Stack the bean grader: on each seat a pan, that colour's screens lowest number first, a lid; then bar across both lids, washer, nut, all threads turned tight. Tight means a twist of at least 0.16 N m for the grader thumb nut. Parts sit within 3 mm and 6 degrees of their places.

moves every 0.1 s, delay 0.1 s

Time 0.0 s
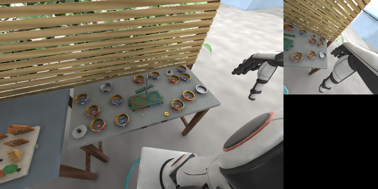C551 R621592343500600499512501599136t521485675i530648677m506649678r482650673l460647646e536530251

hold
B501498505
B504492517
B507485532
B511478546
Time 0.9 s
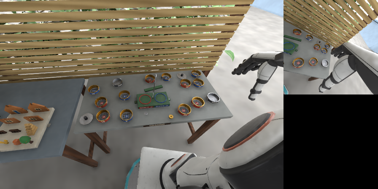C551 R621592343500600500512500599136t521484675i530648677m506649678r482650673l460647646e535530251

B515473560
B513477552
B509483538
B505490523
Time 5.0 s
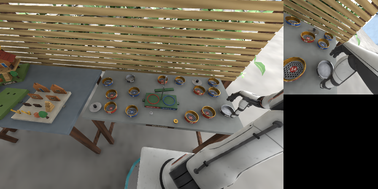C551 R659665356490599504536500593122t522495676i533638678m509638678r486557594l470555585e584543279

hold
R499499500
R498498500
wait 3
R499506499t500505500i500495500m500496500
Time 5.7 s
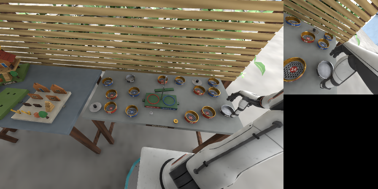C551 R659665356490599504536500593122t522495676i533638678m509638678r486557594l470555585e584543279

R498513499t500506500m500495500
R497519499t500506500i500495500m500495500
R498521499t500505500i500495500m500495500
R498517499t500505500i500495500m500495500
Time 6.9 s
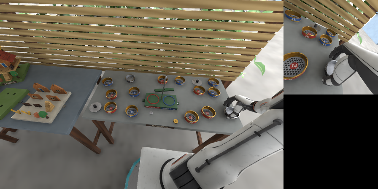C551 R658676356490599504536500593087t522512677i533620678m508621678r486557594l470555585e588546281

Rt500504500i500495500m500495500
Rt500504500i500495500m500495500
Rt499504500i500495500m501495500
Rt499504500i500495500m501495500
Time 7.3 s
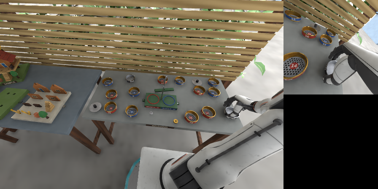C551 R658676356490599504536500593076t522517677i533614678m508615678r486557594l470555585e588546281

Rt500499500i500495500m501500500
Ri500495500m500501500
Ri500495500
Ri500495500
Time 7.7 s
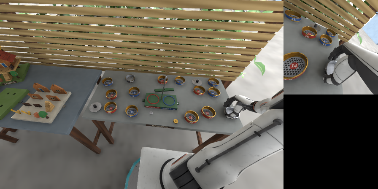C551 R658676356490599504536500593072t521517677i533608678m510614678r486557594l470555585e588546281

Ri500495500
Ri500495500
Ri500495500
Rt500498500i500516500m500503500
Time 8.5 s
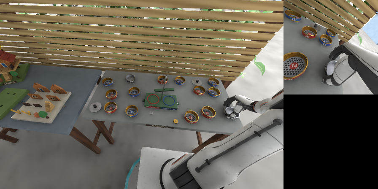C551 R658676356490599504536500593090t521511677i533622678m509622678r486557594l470555585e588546281

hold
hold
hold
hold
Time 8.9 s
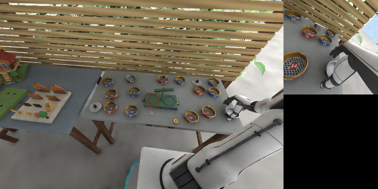C551 R658676356490599504536500593122t521495677i533638678m509638678r486557594l470555585e588546281

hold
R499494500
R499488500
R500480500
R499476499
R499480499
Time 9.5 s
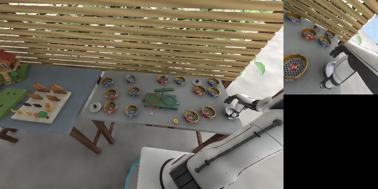C551 R658672356491599504536500593122t521495677i533638678m509638678r486557594l470555585e586545280

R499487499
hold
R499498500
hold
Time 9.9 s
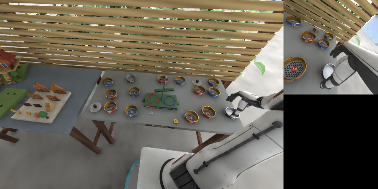C551 R658666356491599504536500593122t521495677i533638678m509638678r486557594l470555585e584543278

hold
R502499497
R507499495
R512499492
R514500490
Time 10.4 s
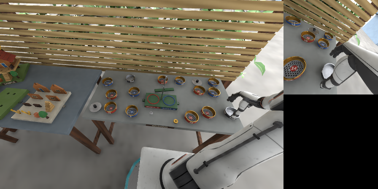C551 R660666355490599504536500593122t521495677i533638678m509638678r486557594l470555585e585543278

R511500492
R507499494
R503499497
R500499499
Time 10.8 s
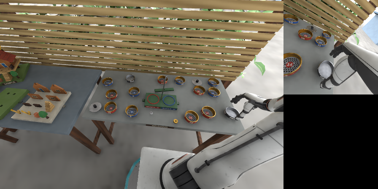C551 R665666352490599504535500593122t521495677i533638678m509638678r486557594l470555585e587545278

hold
hold
R499506500t500503500i500498500m500498500
R499513500t500505500i500496500m500496500
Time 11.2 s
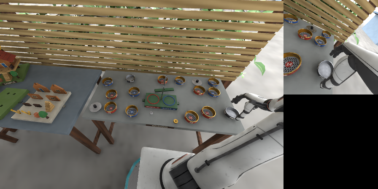C551 R665666352490599504536500593122t521495677i533638678m509638678r486557594l470555585e587545278

R499519499t500505500
R500520499t500505500i500496500m500496500
R499517500t500505500i500497500m500496500
R499510500t500505500i500496500m500495500
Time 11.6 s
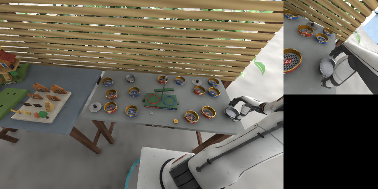C551 R665675352490599503535500594110t522501677i533633678m509633678r486557594l470555585e591547279

R499504499t500504500i500496500m500495500
Rt500504500m500495500
Rt500504500i500496500m500495500
Rt500504500m500495500
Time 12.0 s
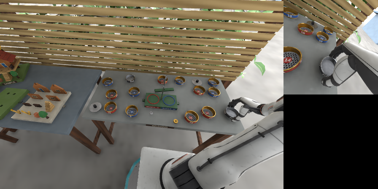C551 R665677352490599504536500593099t522507677i533628678m509627678r486557594l470555585e592548280

R499499500t500504500i500496500m500495500
Rt500504500i501496500m500495500
Rt500504500m500495500
Rt500504500i500496500m500500499
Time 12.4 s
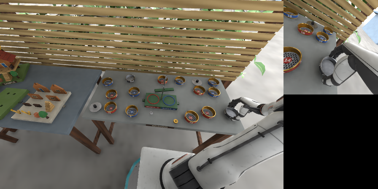C551 R665677352490599504536500593089t522511677i534623678m509621678r486557594l470555585e592548280

Rt500499500i500496500
Ri500496500
Rt500501500i500501500m500499500
Rt500512500i499496500m500494500r500500498l501501498
Rt501523498i499491499m500489499r500500496l501501496
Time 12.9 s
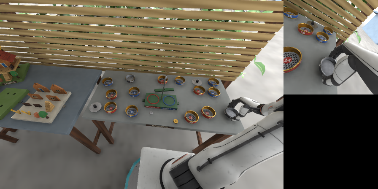C551 R665677352490599504536500593088t522511677i534620678m509621677r486557594l470555585e592548280

Rt501529497i499486499m499487498r500500496
Rm499487498r500500496l501501496
Rt501529497i499485499m500484498r500500496l501501497
Rm500484498r500500496l501501497
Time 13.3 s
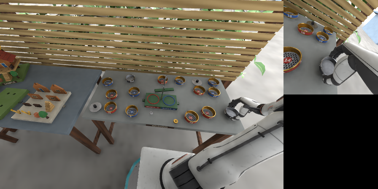C551 R665677352490599504536500593083t521515677i534619678m509620678r486557589l470557580e592548280

R499498500r500501496l500501497
R499492500r500501496l500500497
R498485500r499501496l500501497
R489478502500499500500
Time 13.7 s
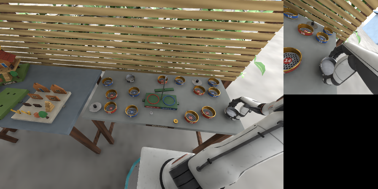C551 R665675352490599504536500593083t521515677i534619678m509619678r486558584l470558576e591548280

R478474504500497500500r499501497l500501497
R465475508500495500500
R456479510500494500500t502529496r500502498l500501498
R450484512500494501500
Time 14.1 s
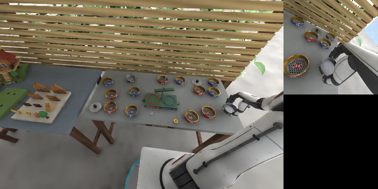C551 R654665355491600503531500595083t521514677i534619678m509619678r486558580l469559573e583542277

R449487512500493501500
R449490512500493501500r499502499
R450490512500493501500
R449490512500493501500
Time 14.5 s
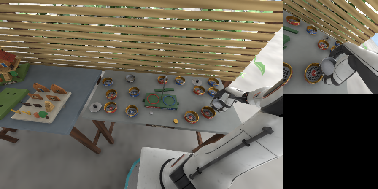C551 R632660360491600502521500598083t521515677i534619678m509620678r486561579l469560572e570536275

R449491512500493501500
R449491512500493501500
R449491512500493501500
R450491512500493501500
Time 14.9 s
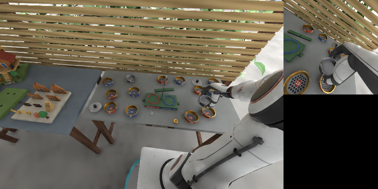C551 R610656365491600501511500599083t521515677i534619678m509620678r485561579l469560572e560533271

R450491512500493501500
R450491512500493501500
R450491512500493501500
R450492512501493502500
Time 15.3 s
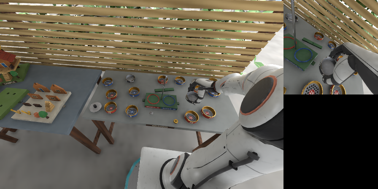C551 R589652371491600499501501600083t521515677i534619678m509620678r485561579l469560572e552531267

R449494512501493502500
R451497512500493501500
R454501511500494501500
R464508509501495501500
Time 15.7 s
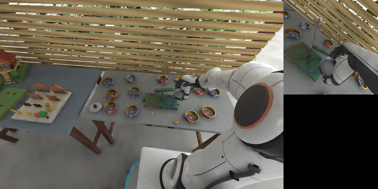C551 R567651376491600498490501600083t521515677i534619678m509620678r485561579l469560572e548530265

R475514506501497501500
R488516503
R497512501
R500506500
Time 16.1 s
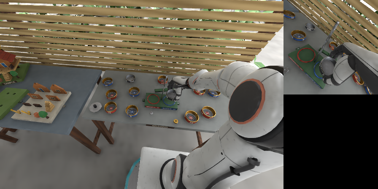C551 R558657378491600498487501599083t521515677i534619678m509620678r485561579l469560572e548530268

hold
hold
hold
R501499499
hold
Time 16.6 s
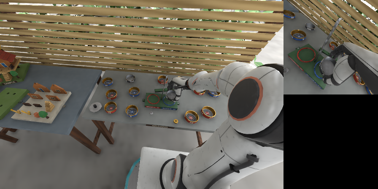C551 R558658378490599499487500599083t521515677i534619678m509620678r485561579l469560572e548531269

hold
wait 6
R498504499
R496510499
R494516498500499500500
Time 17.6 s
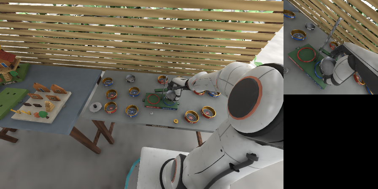C551 R557659378490599499487500599083t521515677i534619678m509620678r485561579l469560572e548531270

R494517499
R496517499
R498514499
R499511499
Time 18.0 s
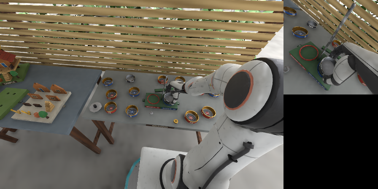C551 R555667378490599498486500599083t521515677i534619678m509620678r485561579l469560572e549532274

R500506499
R500503499
hold
hold
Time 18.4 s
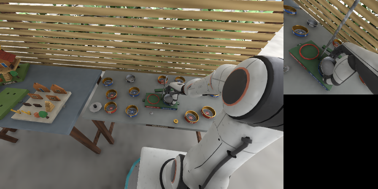C551 R555669378490600499486500599083t522514677i534619678m509619678r485561579l469560572e550532277

Rt502522498i499489499m500489498
R500501499t501507500i500496500m500496500
Rt500499500i500501500m500501500
Rt500499500i500501500m500501500
Rt500499500i500502500m500502500
Rt500498500i500502500m500502500
Rt500494500i500506500m500505500r500499502l500499502
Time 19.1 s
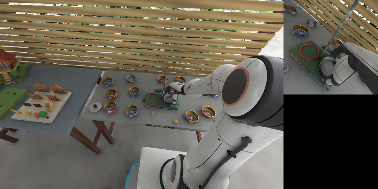C551 R555669378490599498486500599088t522512677i534621678m509622678r485561579l469560572e550532277

R500495499t500489500i500510500m500511500
R500488499t500491500m500508500r500497508l501497507
R500479502t500495500r500498506l502496506
R499471506500498500500r501496506l501498507
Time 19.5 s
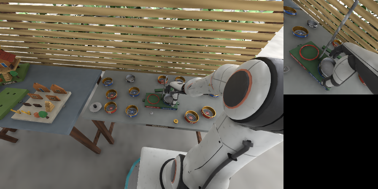C551 R555666378490599499486500599107t522502677i534631678m509631678r485558585l469557577e549532275

R496470517500495500500r501498505l501499505
R492473530500491500500l500501504
R486479541499488500500t500501500r500500503l501500503
R480484544500487501500r500501502
